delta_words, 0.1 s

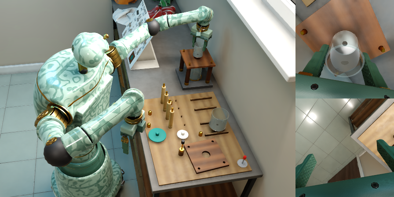R -26 975 764, 0 100 -1, 41 0 91, 110. L 328 1067 1515, 0 100 1, -82 0 57, 57. Base. Camera 1314, 2 70 71, 100 -3 0

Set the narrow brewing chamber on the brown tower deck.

R right 0 L down 5 away 1 close 11
